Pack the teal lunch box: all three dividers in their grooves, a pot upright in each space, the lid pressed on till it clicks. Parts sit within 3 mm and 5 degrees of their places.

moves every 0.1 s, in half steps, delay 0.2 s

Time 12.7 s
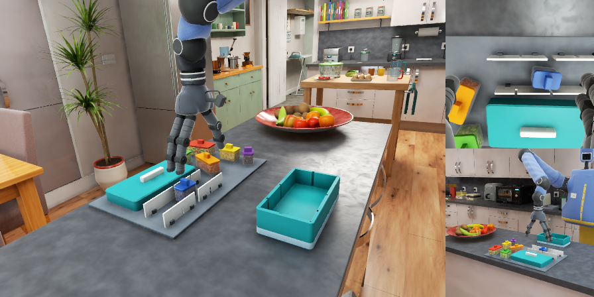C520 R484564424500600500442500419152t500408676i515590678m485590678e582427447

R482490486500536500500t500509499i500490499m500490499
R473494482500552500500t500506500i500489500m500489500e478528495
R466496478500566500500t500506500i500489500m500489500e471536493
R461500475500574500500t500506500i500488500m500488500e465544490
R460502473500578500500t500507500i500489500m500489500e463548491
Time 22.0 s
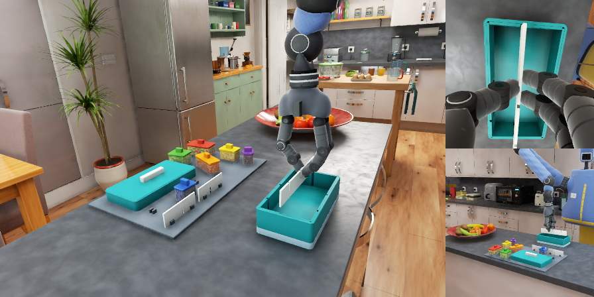C520 R545566402502600494585495447000t500489676i515510678m485510678e612410459

R499506496
R500504498
R501504498
R502502500502500500500
R501502498
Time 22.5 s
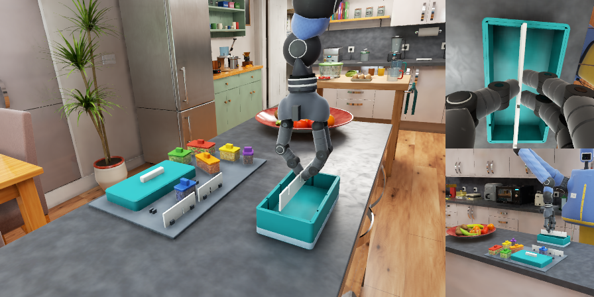C520 R545568402503600493585494447000t500489676i515510678m485510678e610412459

R499502496504500499500
R499504496506500499500
R499506496
R499510496501500498500
R499510496
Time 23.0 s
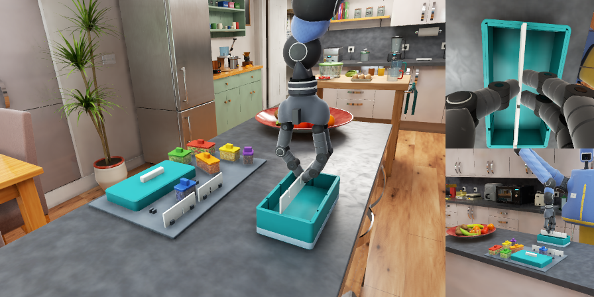C520 R545570402504600496585495447000t500490676i515510678m485510678e608412458

R500510498e491506498
R500510498
R499510496
R499510496
R500510498
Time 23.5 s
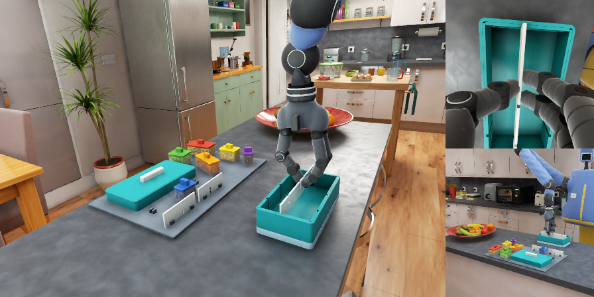C520 R545573402505600496584494447000t500490676i515510678m485510678e605413457

R500510498
R499510496
R499510496
R500510498
R500508498
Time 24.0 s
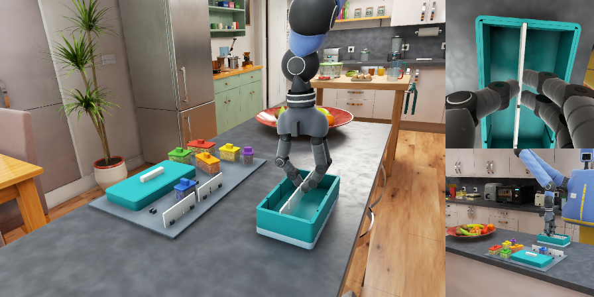C520 R545576401505600496585494447000t500490676i515510678m485510678e603416458

R500508498
R499506496
R499504496
hold
hold
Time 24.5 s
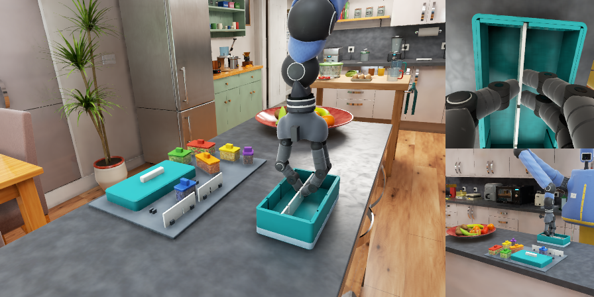C520 R545579401505600496585494447000t500490676i515510678m485510678e602418458

Rt500515493i500486494m500486494
Rt500504498i500496498m500496498
Rt500499500i500501500m500501500
Rt500498500i500502500m500502500
Rt500497500i500503500m500503500
Rt500496500i500503500m500503500
Ri500503500m500503500
R501498498m500503500
Rt500499500i500502500
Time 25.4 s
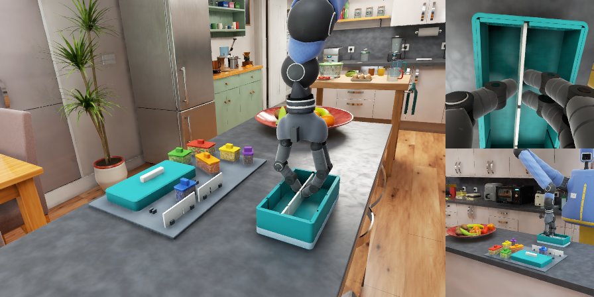C520 R545579401505600496584494447007t500485676i515514678m485514678e602418458

Rt500499500
hold
Rt500499501
hold
R499496496t500496500i500503500m500503500
R499486496
R500472498t500497500i500503500m500503500
R501452498e525468494
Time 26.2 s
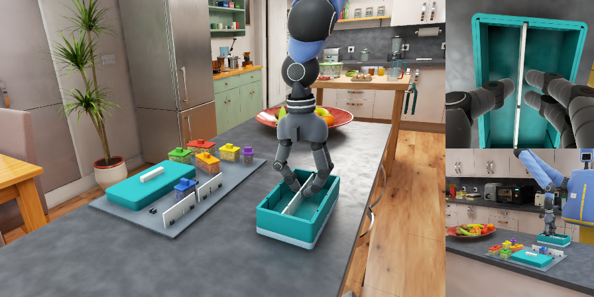C520 R545579401505600496585494447014t500481676i515517678m485517678e602418458

R498438499e532458488
R488438501
R472450511
R441464529502500501500
R414474544503500503500e480498486
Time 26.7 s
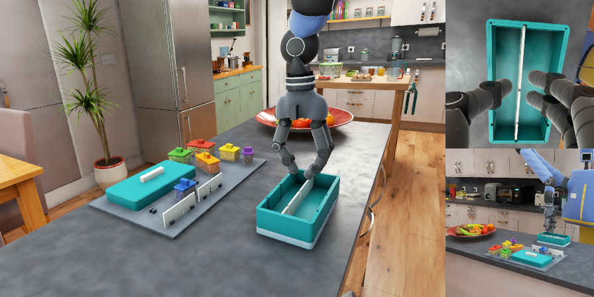C520 R543566402505600497585494447018t500479677i515520678m485520678e608410456

R395484551503500503500e465508482
R388492555503500503500e454518482
R386500555503500503500e448528482
R386504557503500505500e445538487
R397512550505500505500e449560509
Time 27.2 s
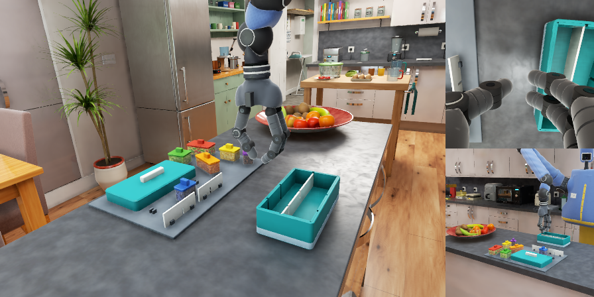C520 R519561415503600498585496447018t500479677i515520678m485520678e602410452

R412518543
R434524533503500503500
R450526523503500505500
R474522511
R488516503
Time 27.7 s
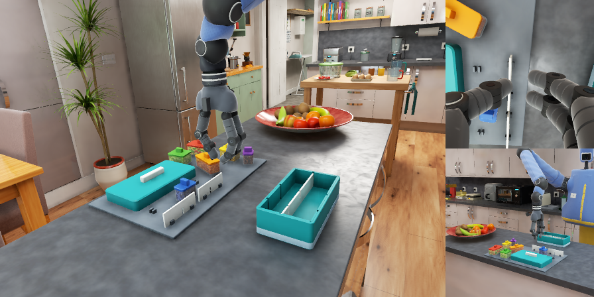C520 R495566427501600499585499447018t500479677i515520678m485520678e590421450

R498508499
hold
hold
hold
hold
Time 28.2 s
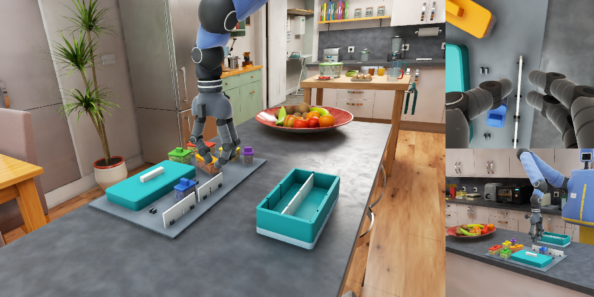C520 R493569428499600500585501447018t500479677i515520678m485520678e587425451

R499506496
R499518494
R498534492500500498500e483542513
R497544495e483560525
R497544497e485556522
R500536498
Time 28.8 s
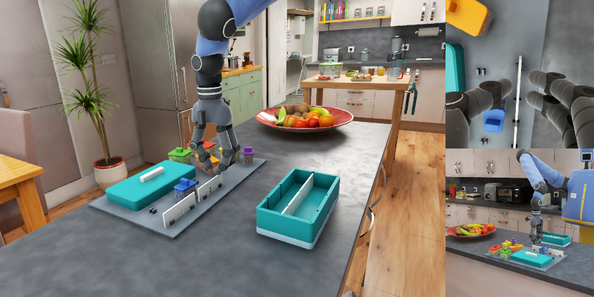C520 R493573427500600500585500447018t500479677i515520678m485520678e585428452

R501522496
R501510496
R501504496
hold
hold
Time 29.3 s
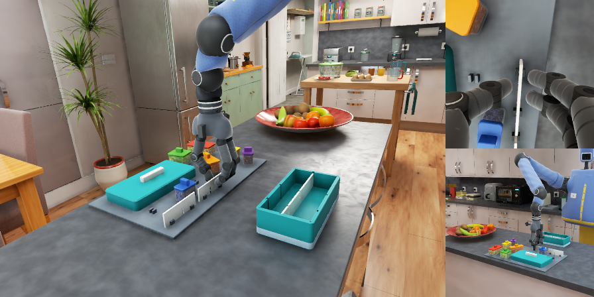C520 R492582427500600500585500447018t500479677i515520678m485520678e583436455

hold
Rt500504500i500496500m500496500
Rt500505500i500495500m500495500
Rt500505500i500495500
Rt500505500i500495500m500495500
Rt500505500i500495500m500495500
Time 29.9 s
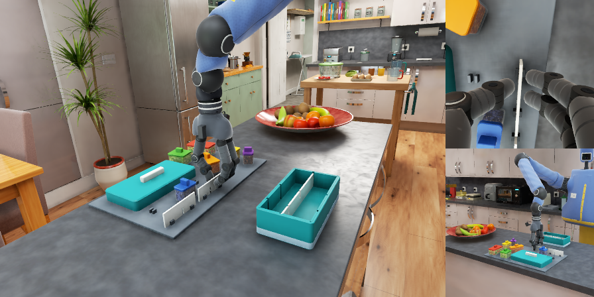C520 R492582427500600500585500447011t500483677i515516678m485516678e583437455

Rt500505500i500495500m500495500
Rt500505500i500495500m500495500
Rt500501500i500499500m500499500
Rt500509496i500493497m500493497
Rt500518490i500486493m500486493
R500496498t500524486i500481490m500481490
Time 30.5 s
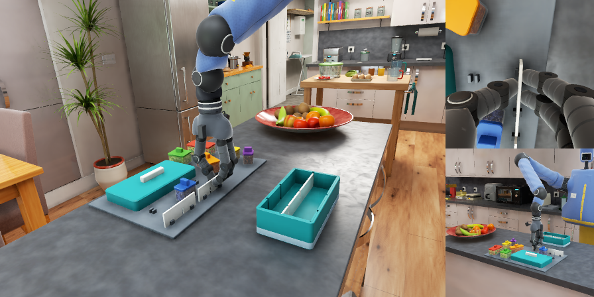C520 R492582427500600500585500447001t500488677i515511679m485511679e583437455

R500486498t500523487m500482491
R501474498i500481491
R501452496t500523488m500482492
R499438496
R500440498
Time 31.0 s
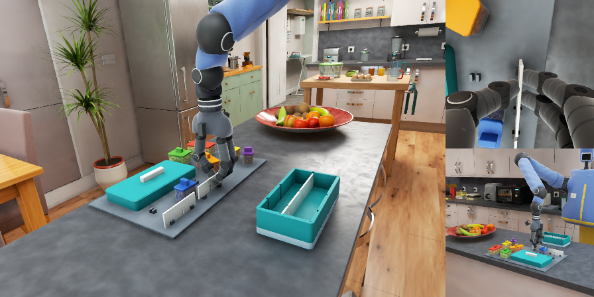C520 R492580427500600500585500447000t500490676i515510678m485510677e584435455

R500458498
R500478498
hold
hold
R503488495500502500500
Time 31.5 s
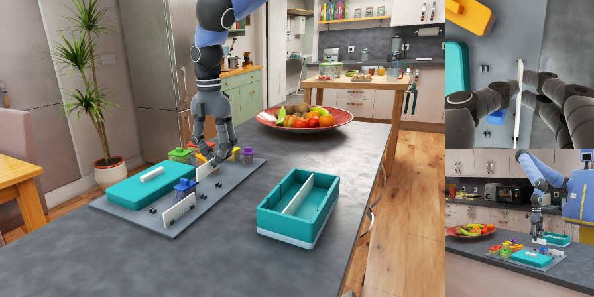C520 R492568427500600500585500447000t500490676i515510678m485510678e587429454

R510478489500508500500
R526470479500520500500e518486508
R544470469498534500500e529488518
R563470455498552499500
R579474445496564499500
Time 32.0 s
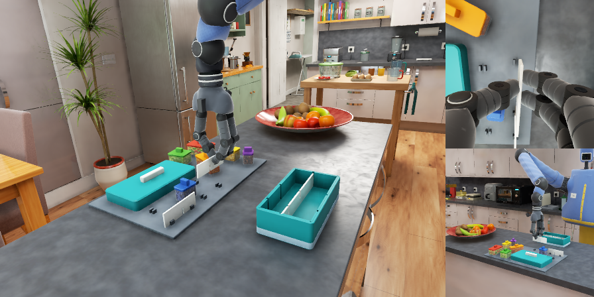C520 R495565425500600500581500441000t500490676i515510678m485510678e590426455

R588482441496572501500e555510548
R592488438496574501500e552512545
R593492436496576499500e547516542
R593496434496576499500e540518537
R589502437496574501500e535518533
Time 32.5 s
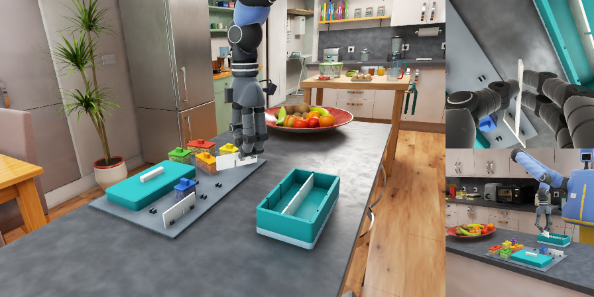C520 R515559413497600498536499407000t500490676i515510678m485510678e603426465

R588506439496570501500e529516526
R581510443496564501500e519516520
R570514452498556500500e508518515
R554518460498546500500e500516510
R542522469498534499500
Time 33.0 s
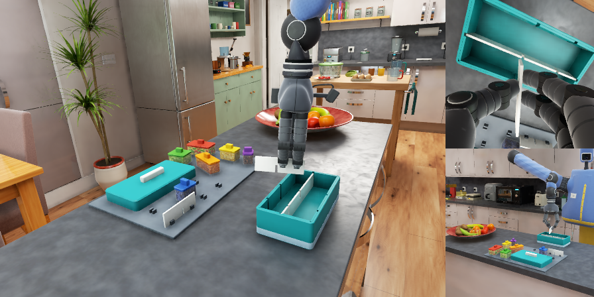C520 R538560398493600498472496404000t500490676i515510678m485510678e612429472

R526518481500520498500
R514514488500510498500
R503508495
hold
hold
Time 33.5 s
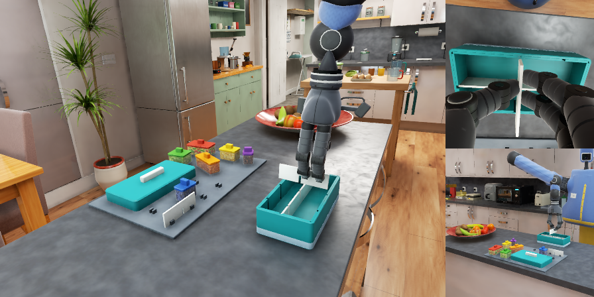C520 R548565392493600499447495415000t500490676i515510678m485510678e610432472

hold
R501500496500500502500
R501504498501502504500
R502508500
R500508500499502502500
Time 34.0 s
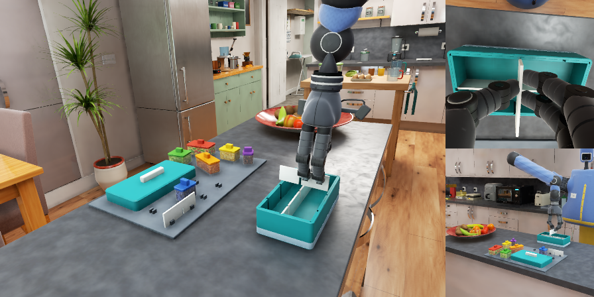C520 R548566392492600499447495415000t500490676i515510678m485510678e610432473

R500506498
R501506498500500500500t500522488m500481491
R501504496
R501502496
R501502496500500498500
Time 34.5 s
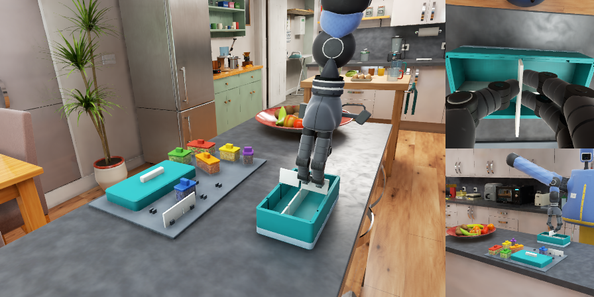C520 R548568392491600499446494416000t500490676i515510678m485510678e610435474

R501502496497500495500
R498504499496500493500
R498506499497500495500
R498508499497500497500
R500508498
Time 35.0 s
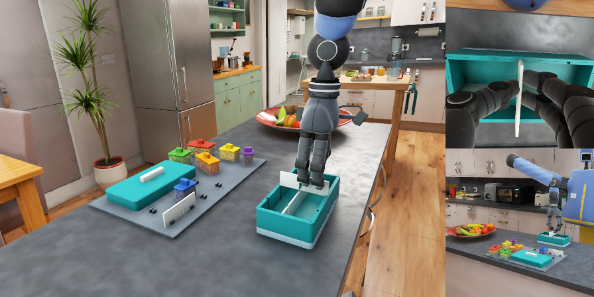C520 R548570392494600497446494416000t500490676i515510678m485510678e610436475

R500510498
R499510496
R499510496
R499510496e496506501
R500510498
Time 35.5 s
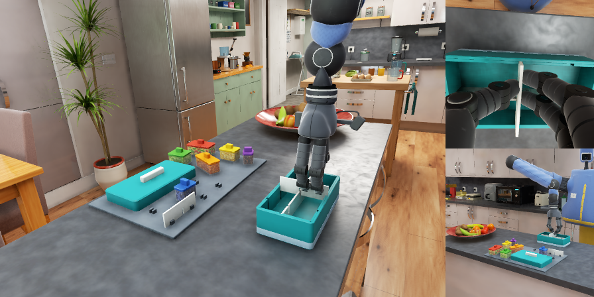C520 R548573392495600496446494416000t500490676i515510678m485510678e609439476

R500510498
R501510498
R500510498
R500510498
R500510498
